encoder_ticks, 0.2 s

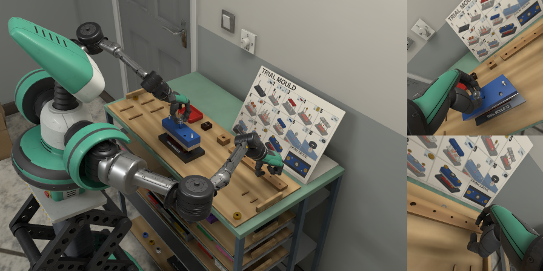R joints 89 69 -88 97 58 -59 52, 584 -369 60, 0 0 -100, 97 -26 0, 11, tips 17 28 106, 17 65 107, 6 43 74, -10 40 66, -22 39 59. L joints 120 28 -105 116 69 -76 93, 466 -1 146, -1 0 -100, -100 1 1, 16, tips 15 -30 124, 24 -62 125, 6 -62 125, -10 -43 55, -22 -42 51. Torso joints 239. Base. Camera -306 -1141 1121, 49 63 -61, 79 -61 0
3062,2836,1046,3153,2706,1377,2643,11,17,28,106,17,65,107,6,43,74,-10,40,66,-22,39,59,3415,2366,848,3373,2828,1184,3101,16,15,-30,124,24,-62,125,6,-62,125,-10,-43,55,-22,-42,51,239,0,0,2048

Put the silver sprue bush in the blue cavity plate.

3062,2835,1046,3153,2706,1377,2643,11,17,28,106,17,66,107,6,43,74,-10,40,66,-21,39,59,3410,2367,844,3373,2820,1187,3103,1,17,-45,120,23,-56,123,6,-56,122,-10,-44,55,-21,-42,51,239,0,0,2048
